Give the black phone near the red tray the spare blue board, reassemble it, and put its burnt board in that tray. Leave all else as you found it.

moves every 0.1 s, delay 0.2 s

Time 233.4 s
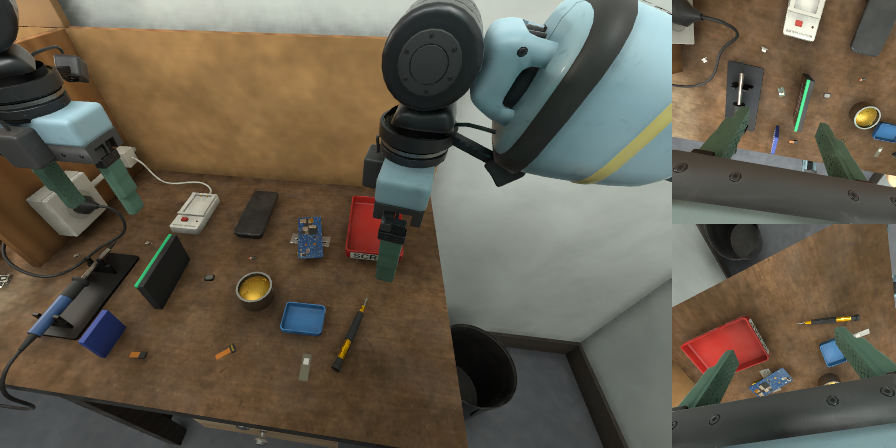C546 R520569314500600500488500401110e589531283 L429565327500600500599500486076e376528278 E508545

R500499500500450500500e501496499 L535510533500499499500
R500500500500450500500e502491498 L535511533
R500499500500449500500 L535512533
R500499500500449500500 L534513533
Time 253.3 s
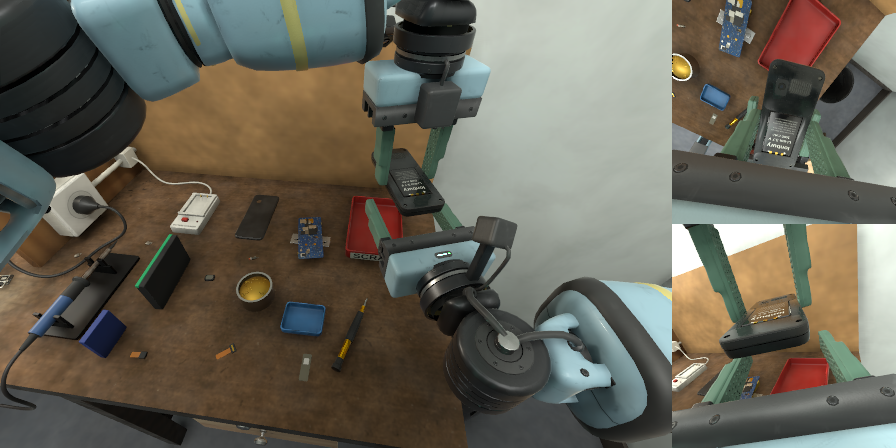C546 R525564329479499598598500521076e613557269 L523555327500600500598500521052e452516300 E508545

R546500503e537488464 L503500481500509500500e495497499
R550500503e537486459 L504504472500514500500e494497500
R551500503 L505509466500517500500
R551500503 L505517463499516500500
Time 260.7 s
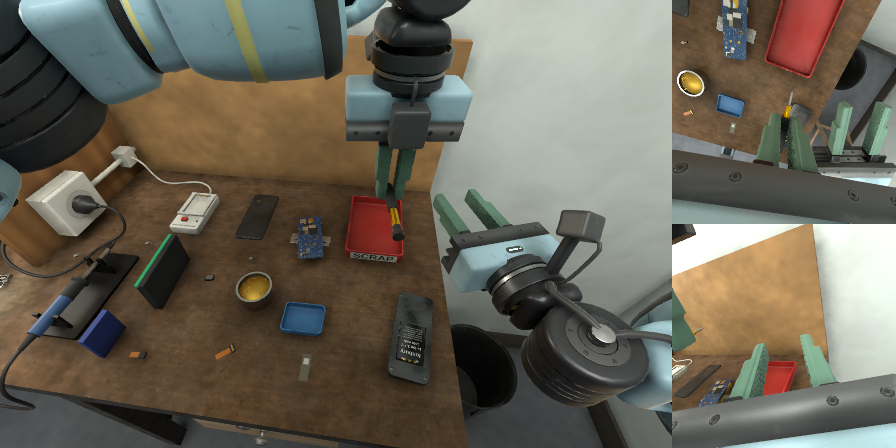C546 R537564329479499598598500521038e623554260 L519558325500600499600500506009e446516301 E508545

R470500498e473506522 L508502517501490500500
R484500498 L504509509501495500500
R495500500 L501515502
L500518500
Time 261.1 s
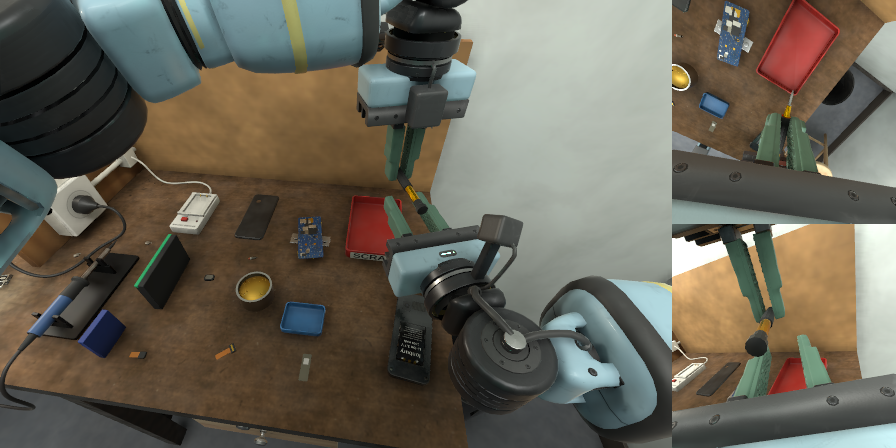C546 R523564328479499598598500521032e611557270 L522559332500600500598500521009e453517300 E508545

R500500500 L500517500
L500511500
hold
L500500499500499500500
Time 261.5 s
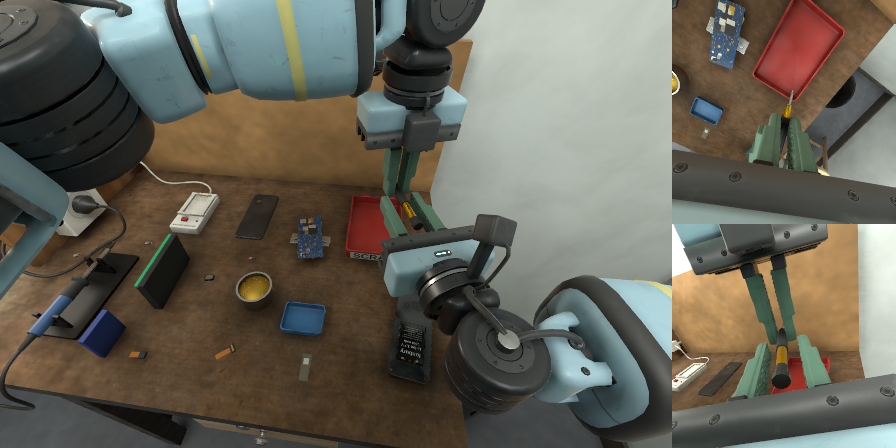C546 R523564328479499598598500521032e611557270 L522566332500600500598500521009e451521301 E508545

hold
hold
L500501501
R500500500500500500468 L501503501
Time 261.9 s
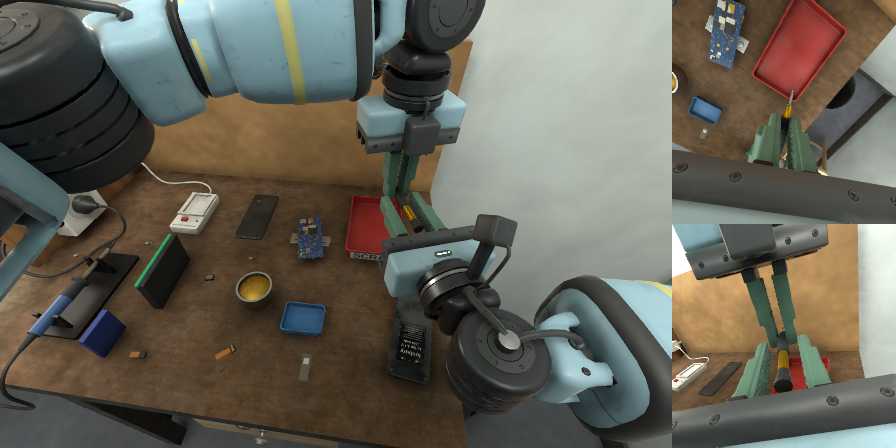C546 R523564328479499598598500521032e611557270 L522566332500600500598500522009e451521301 E508545

L501503500
hold
hold
hold
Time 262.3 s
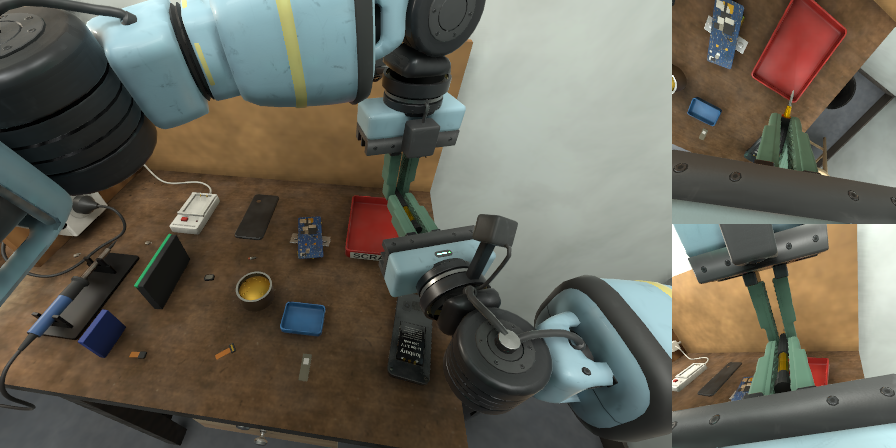C546 R523564328479499598598500521012e611557270 L522567332500600500598500522009e452521302 E508545

hold
L500500500500500500523
hold
hold
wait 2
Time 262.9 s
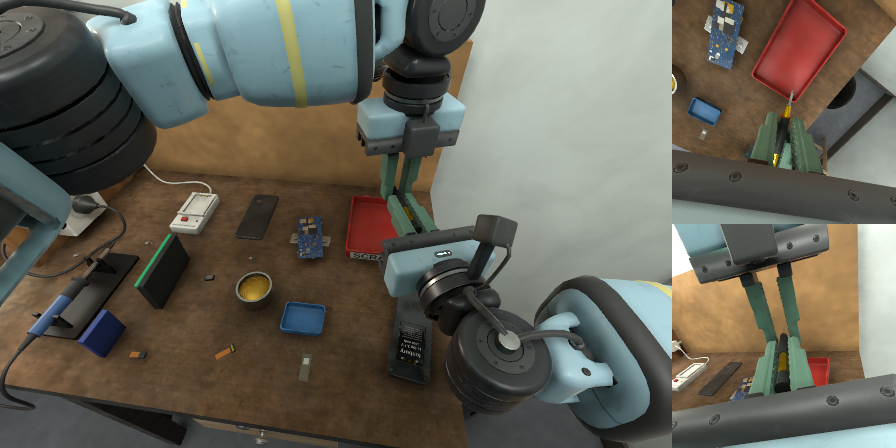C546 R523564328479499598598500521011e611557270 L522567332500600500598500522030e452521302 E508545

hold
L500497500
L500491500
R500500499497500499500 L500487500
R501501498492500498500 L500486499
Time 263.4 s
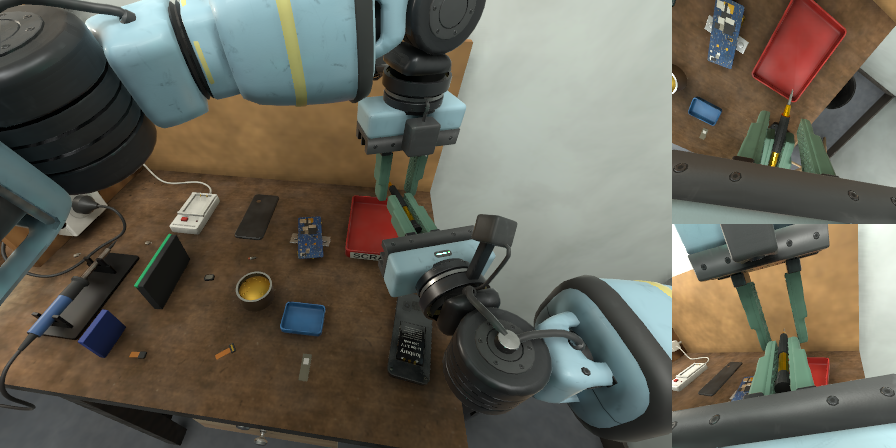C546 R523564328479499598598500521011e611557270 L522565332500600500598500522032e452520301 E508545

R501501497487500497500 L496488500
R501502496484500497500 L487492502
R501502496482500496500 L476494504e477494502
R500502495482500496500 L466493505
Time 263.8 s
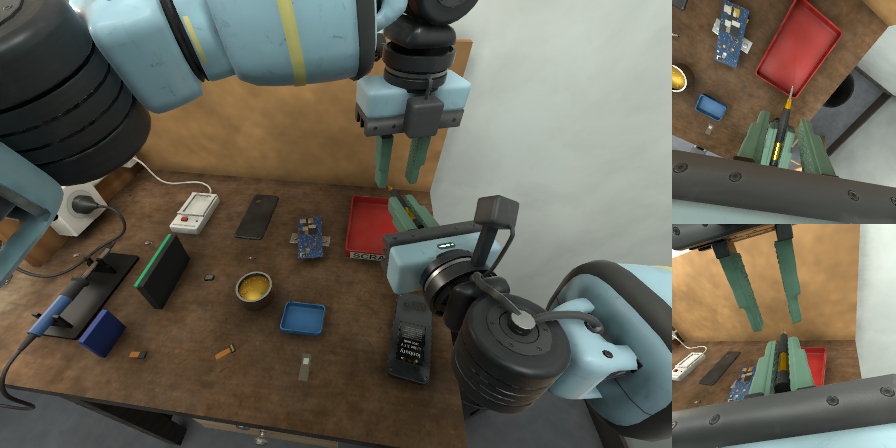C546 R523564327479517596598500521011e611552271 L520560332500600500598500522032e450518301 E508545

R500502494483500496500 L459493505
R501502495483500496500 L456494506
R501501495482500496500 L456495506
R501502494482500496500 L457497505e461500496
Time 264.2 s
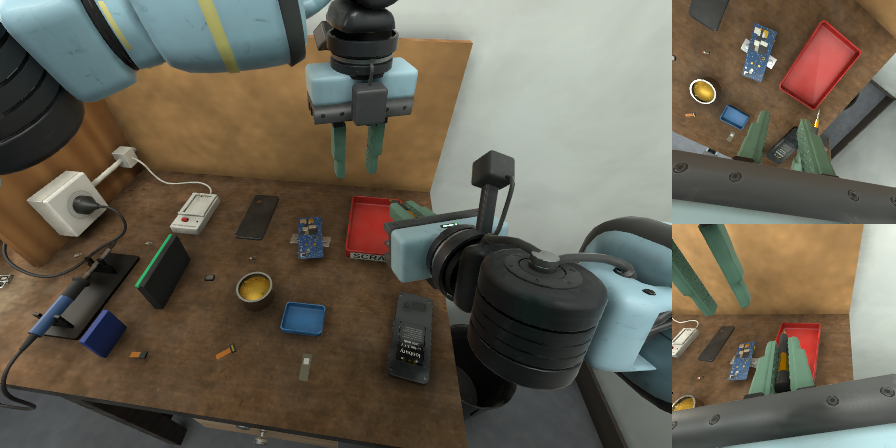C546 R524566325481543588598500521011e611543272 L503558335500600500598500522032e434517302 E508545

R501502493482500497500 L463499505e467500495
R502501493482500497500 L472499504e477500496
R502501494483500496500 L484500502
R502501493483500496500 L494500501
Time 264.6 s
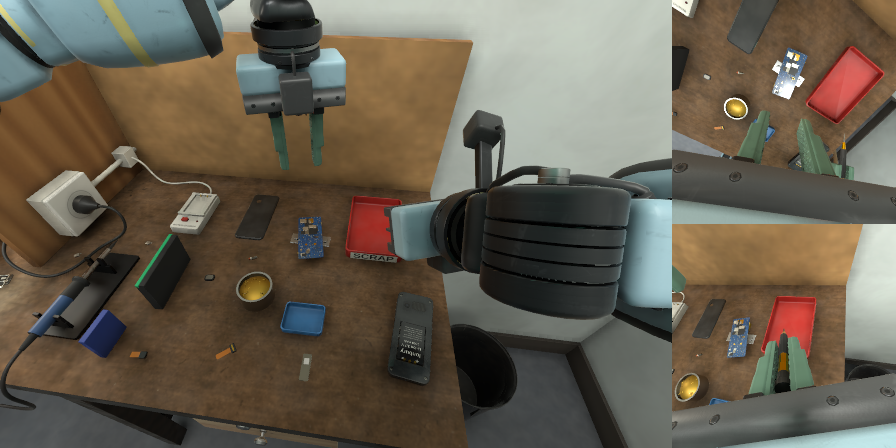C546 R524566322484566573598500521011e609536273 L487557337500600500598500522032e420517300 E508545

R501501493483500496500
R502501493482500496500 L500500500
R501500492482500496500
R501499492483500496500
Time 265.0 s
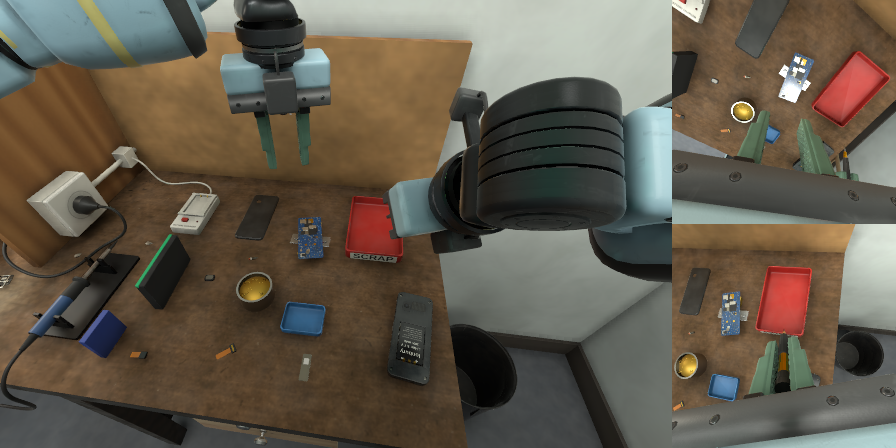C546 R525567319489584553598500522011e606532275 L485557337500600500598500522032e419517300 E508545

R502500492483500497500e489492505
R502499492483501497500
R502499492483500496500
R501499492483500496500
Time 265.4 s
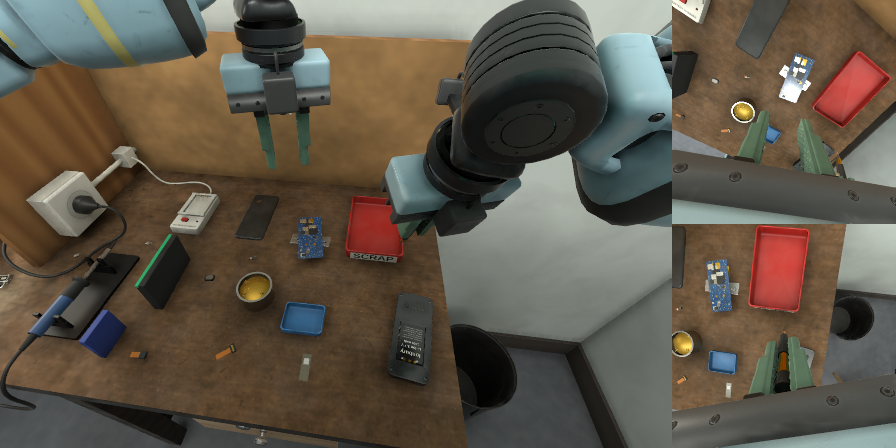C546 R526566315493595529598500521011e601529277 L485557337500600500598500522032e419517300 E508545

R501498493484500496500
R501498493485500497500
R501505494489504498500
R501518497495512499500
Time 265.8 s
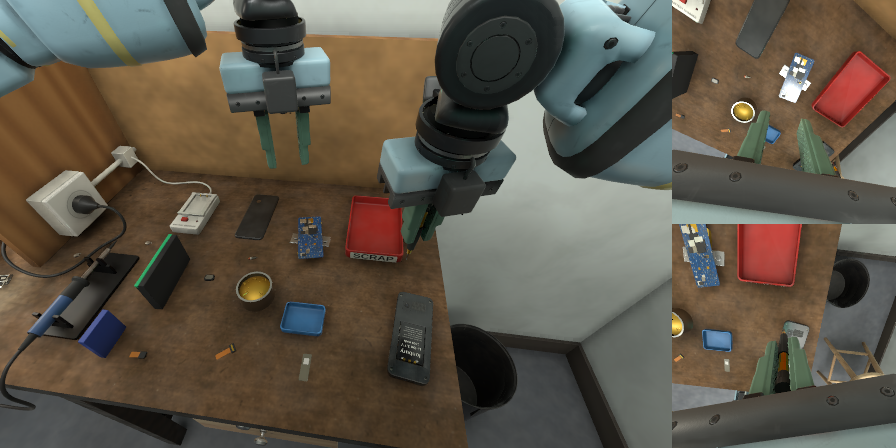C546 R526565312499600504598500521011e596528280 L485556337500600500598500522032e419517300 E508545

R500527499499518500500e501510501
R500529500500519500500e503511500
R500521501500526500500e502508500
R500510500500539500500e500501500
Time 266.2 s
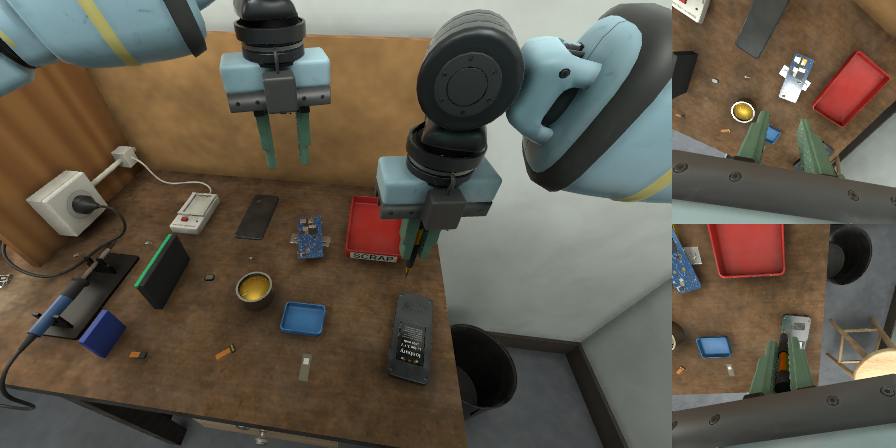C546 R526575311500600500600500498011e596532281 L485556337500600500598500522032e419517300 E508545

R500501500500547500500e502498499
R501500500500549500500
R501500500500550499500e499496500
R500499500500550499500
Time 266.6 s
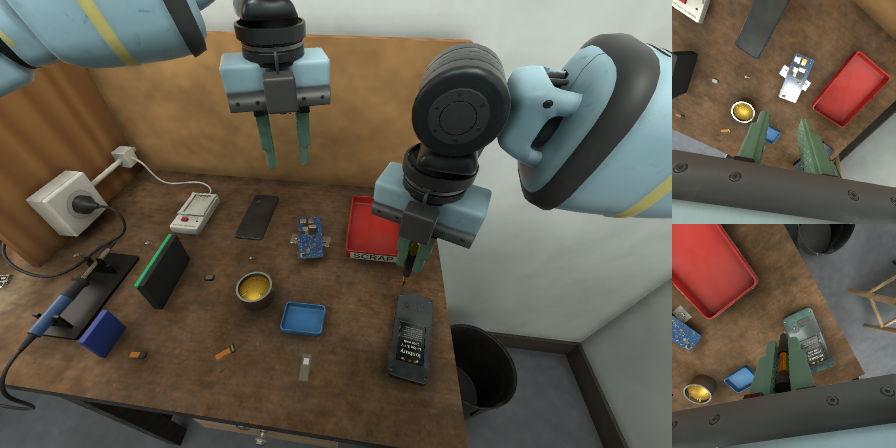C546 R527578311500600500578500437011e596532280 L485556337500600500598500522032e419517300 E508545

R499500500499550500500e501496499
R500500500499550500500
R500500500500551500500
R500500500500551500500e500493499
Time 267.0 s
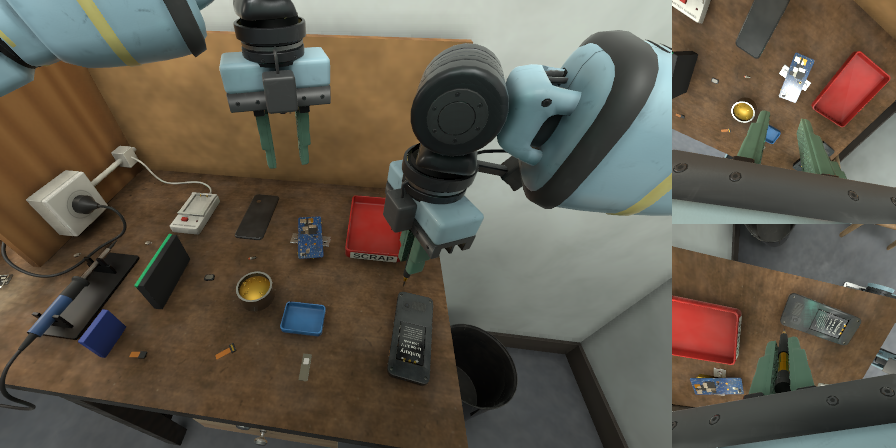C546 R527578311500600500512500401011e596531280 L485556337500600500598500522032e419517300 E508545

R500500500500550500500
R500499500500550500500
R500500500500550500500
R500500500499550500500e500494499
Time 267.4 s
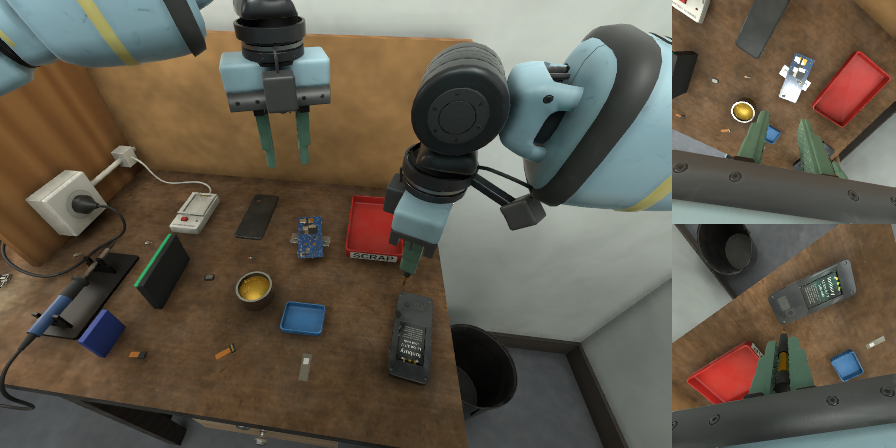C546 R526578311500600500439500420011e596528280 L485556337500600500598500522032e419517300 E508545

R500500500499550500500
R500499500500550500500
R500500500500550500500e500494500
R500500500500551500500
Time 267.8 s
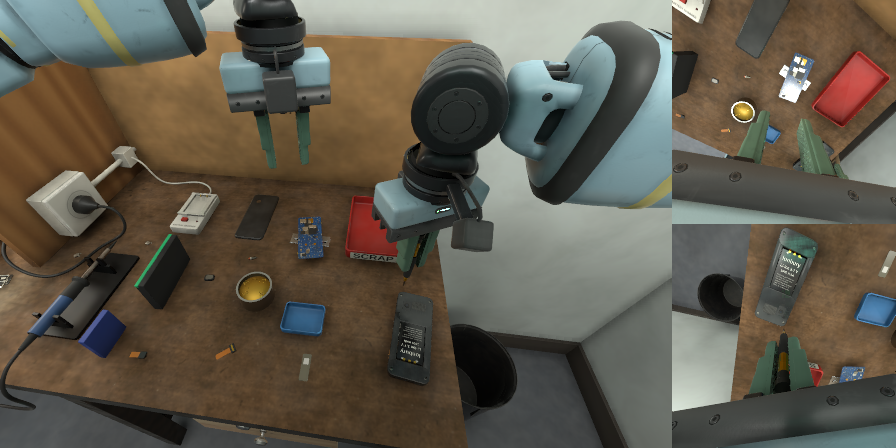C546 R526578311500600500401500485011e596527280 L485556337500600500598500522032e419517300 E508545

R500500500500551500500e498492499
R500500500499550500500
R500499500500550500500
R500500500500550500500e498492499
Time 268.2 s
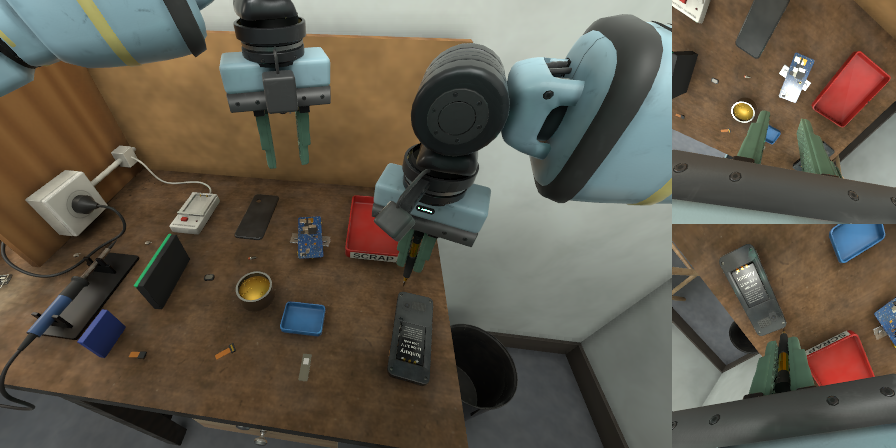C546 R526577311500600500419500558011e596523279 L485556337500600500598500522032e419517300 E508545

R500500500500550500500
R500500500500551500500
R500501500500539500500
R501500500500518500500
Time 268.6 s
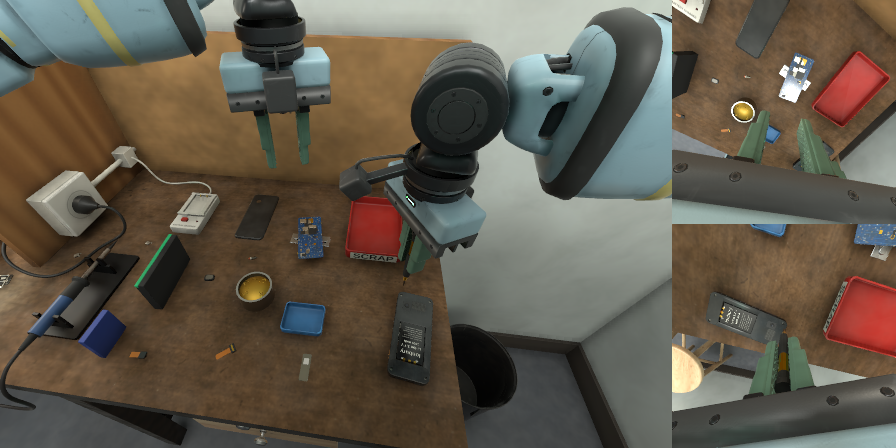C546 R526578311500600500482500598011e596521278 L485556337500600500598500522032e419517300 E508545

hold
R500499500
R500499500500500500500
R499503500
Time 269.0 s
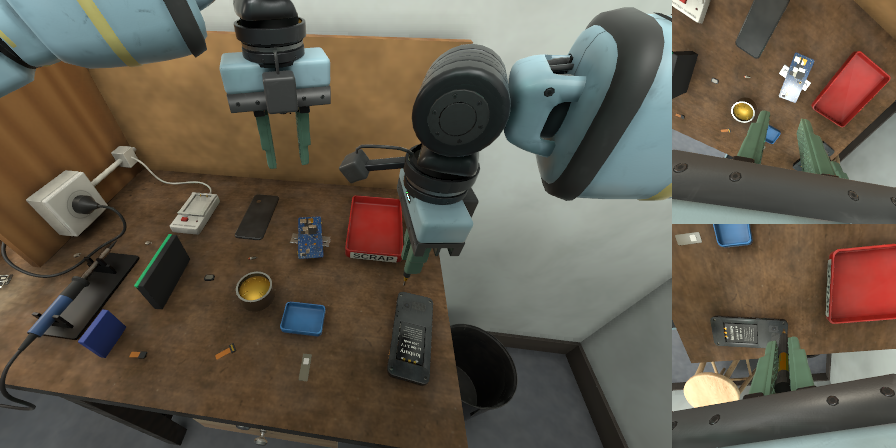C546 R527578311500600500498500600011e596520278 L485556337500600500598500522032e419517300 E508545

R499510500
R499513500e498504502
R499510500e499502501
R500507500e500500500
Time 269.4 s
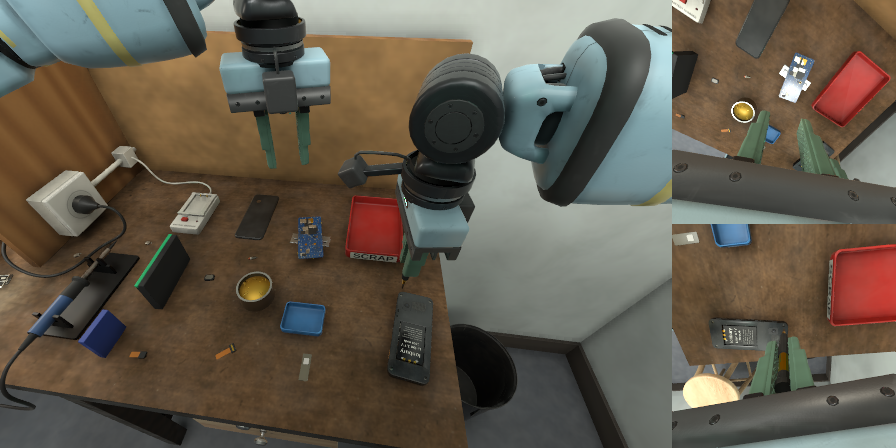C546 R526581311500600500498500600011e596522279 L485556337500600500598500522032e419517300 E508545

R502506499e501502500
R502505500
R502505500
R502504500
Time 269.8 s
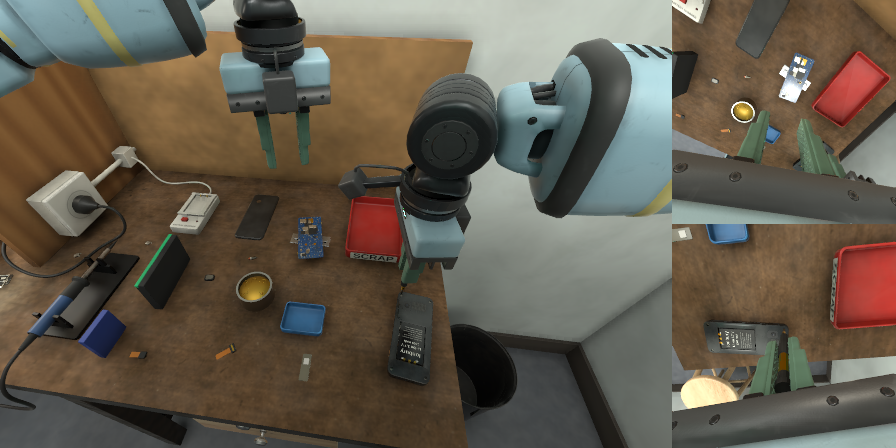C546 R527584311500600500498500600011e596523279 L485556337500600500598500522032e419517300 E508545

hold
hold
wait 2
R500504500500497499500
R499504500500478499500
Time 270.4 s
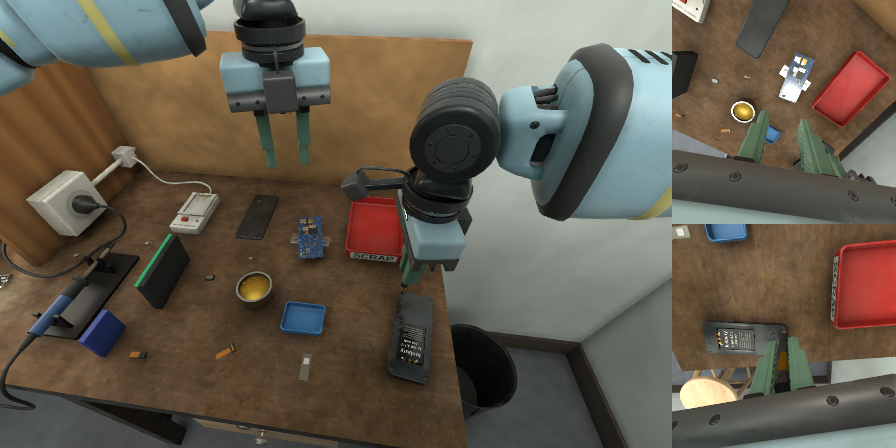C546 R527584311499600500498500600011e597523279 L485556337500600500598500522032e419517300 E508545

R499504500500458500500
R500504500499449500500e501507501
R500504500500447500500e500506501
R500504500500447500500e501508501
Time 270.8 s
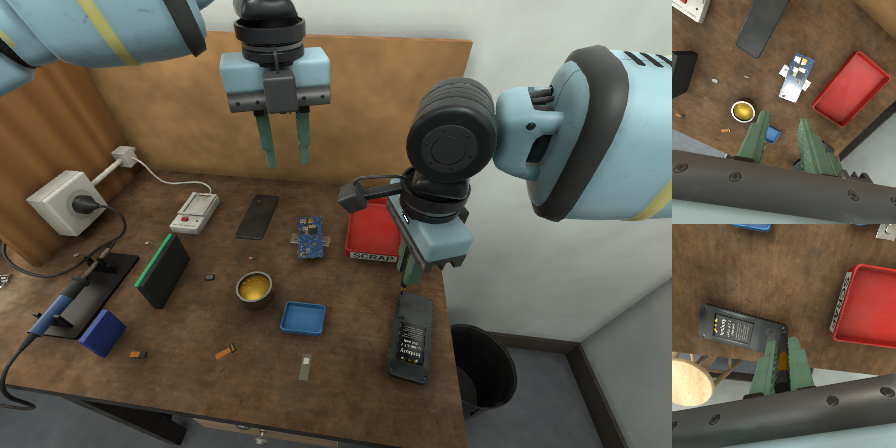C546 R527584311500600501457499590011e596525279 L485556337500600500598500522032e419517300 E508545

R500504500500447500500e501507501
R500504500500446500500e500506501
R500504500500447500500e501508501
R500504500500447500500e500506501
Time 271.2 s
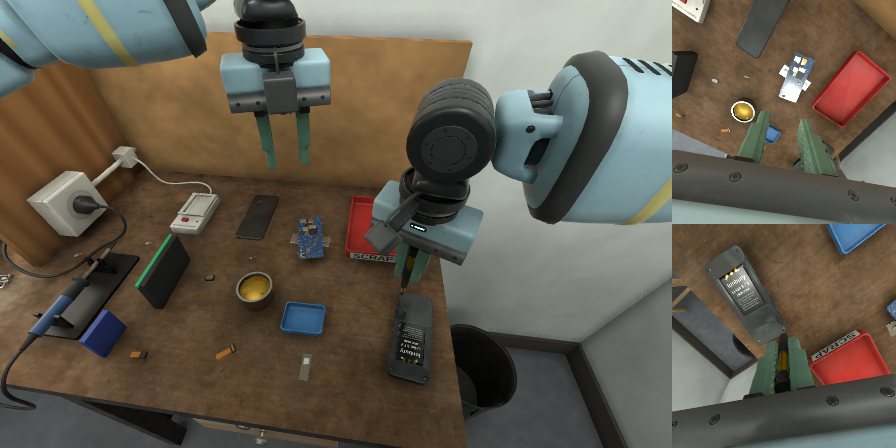C546 R526584311500600501405500532011e596527280 L485556337500600500598500522032e419517300 E508545

R500504500500447500500e500506501
R500504500500446500500e500507501
R501504500500446500500e500507501
R501504500500447500500e500507501
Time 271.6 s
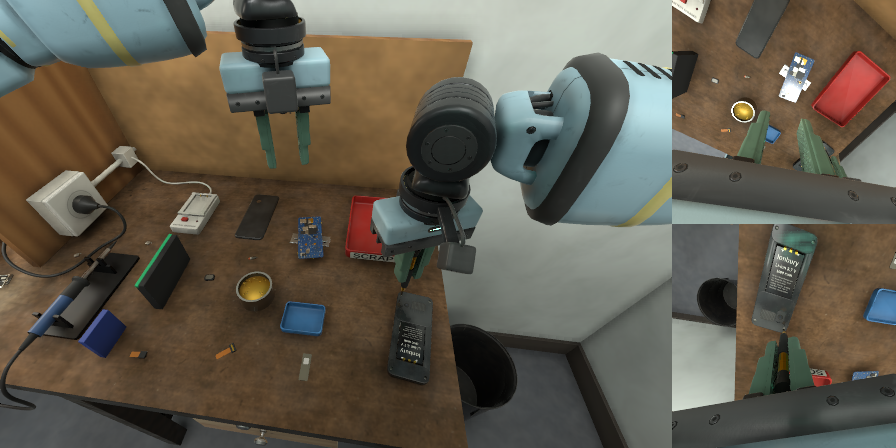C546 R526584311500600501411500454011e597529280 L485556337500600500598500522032e419517300 E508545

R500504500500447500500e500507501
R500504500500447500500e499504501
R500504500500447500500
R500504500500447500500
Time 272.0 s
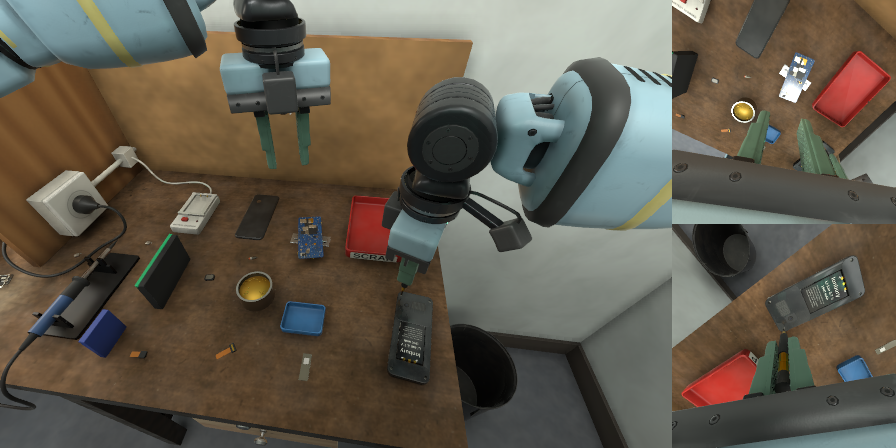C546 R527584311500600500471500404011e597531280 L485557337500600500598500522032e419517300 E508545

R500504500500447500500
R500504500500447500500e501504500
R500504500500446500500e500501500
R500504500500446500500
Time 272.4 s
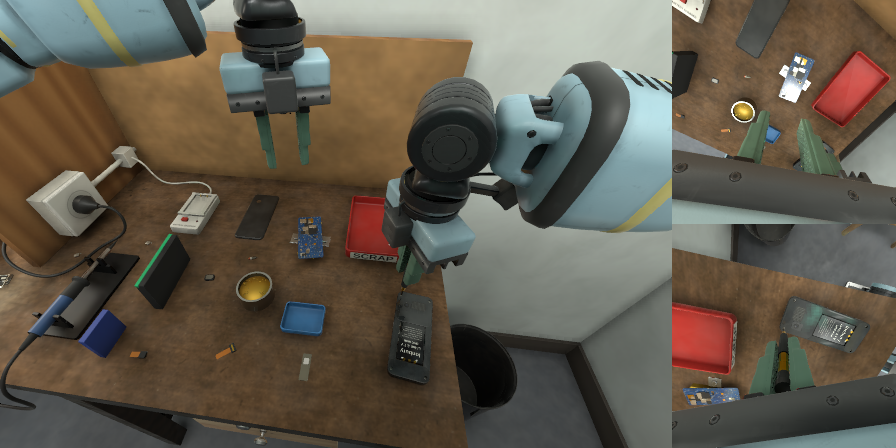C546 R527584311500600500548500413011e597533280 L485556337500600500598500522032e419517300 E508545

R500504500500447500500
R500504500500447500500
R500504500500447500500e501505500
R500504500500447500500e500501500
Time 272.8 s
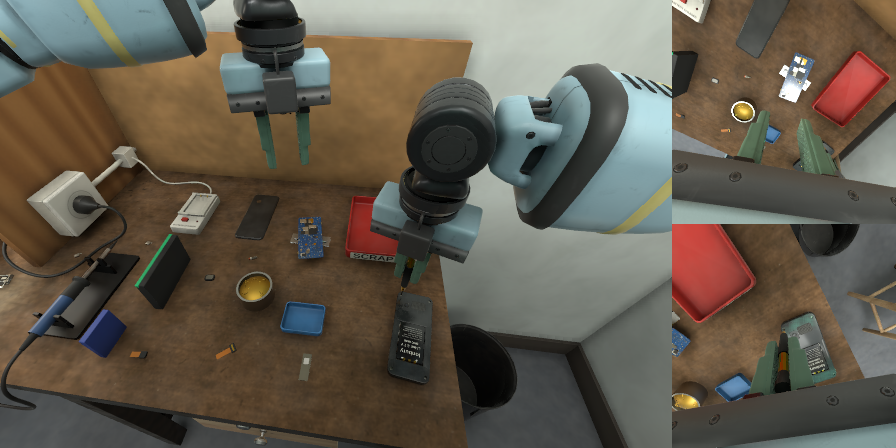C546 R527584311500600500597500474011e597535281 L485557337500600500598500522032e419517300 E508545

R500504500500447500500e501504500
R500504500500446500500e501505500
R500503500500450500500e501505500
R500498500499469500500
